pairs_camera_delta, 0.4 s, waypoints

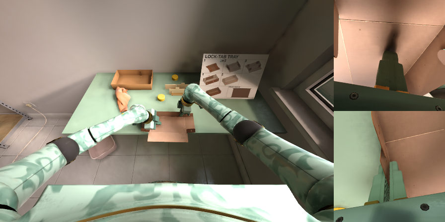R 90 20 722, -18 56 81, -2 82 -58, 4. L -49 77 703, 44 31 84, 2 -94 34, 0. Base. Head 0 54. Camera 1393, 0 -58 -81

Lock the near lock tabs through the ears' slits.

R: position x=+0 y=+1 z=+0 rotation rx=+0.1 ry=+0.0 rz=+0.0 grip=-4 | L: position x=+0 y=+2 z=+2 rotation rx=-0.2 ry=-0.1 rz=+0.1 | base forward=+0 left=+0 turn_left=+0.0
